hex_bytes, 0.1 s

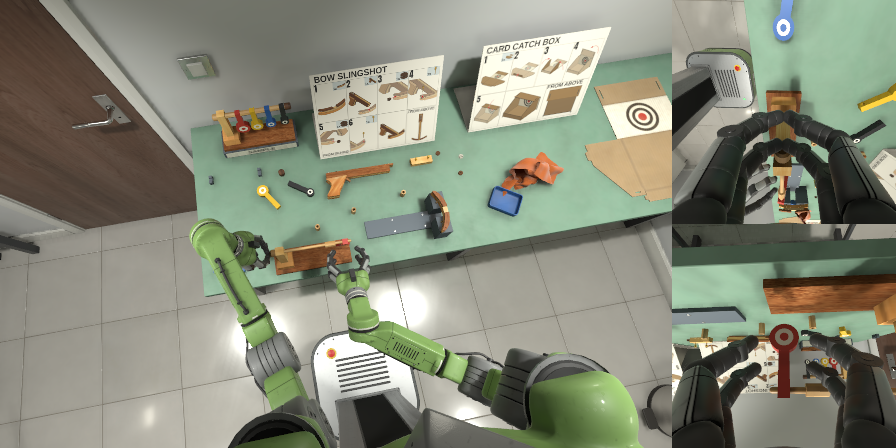R 34 1101 223, -15 56 82, -98 -1 -18, 56, tips 18 -36 146, 18 37 146, -18 36 147, -18 -36 147. L -214 1051 215, 27 96 5, -18 0 98, 0, tips 19 6 146, 18 -7 146, -18 -8 146, -18 5 146. Base. Camera 2052, 0 96 28, 100 0 0

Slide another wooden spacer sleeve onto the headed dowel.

8008008008008008008E0800800800800800800800800800800800800800800800800800800FFF800800800800800800800800800800800800800800800
